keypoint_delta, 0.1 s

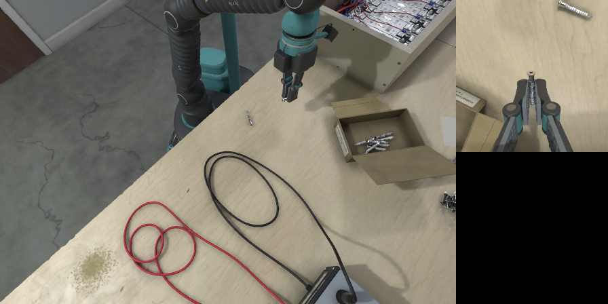R 103 504 395, -1 99 -17, -58 13 81, 5. Camera 592, -9 90 43, 100 10 0

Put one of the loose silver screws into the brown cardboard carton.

R540502479509496493510497481
